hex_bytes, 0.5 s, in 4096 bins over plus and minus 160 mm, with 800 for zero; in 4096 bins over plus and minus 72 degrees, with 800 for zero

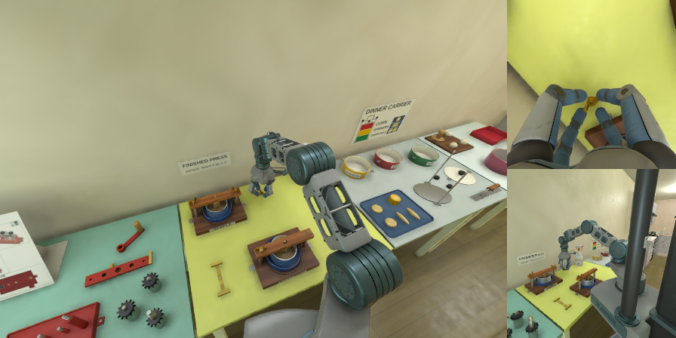R 39 724 637, 0 100 0, -82 0 -58, 28, tips 0 -24 157, 25 0 158, 0 23 157, -26 0 159. Base. Camera 1520, 0 68 74, 100 0 0

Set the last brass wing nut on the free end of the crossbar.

C6C84F4277FD7FE68CD2E8008008007EE8007FC80080080081C8007F0800800800
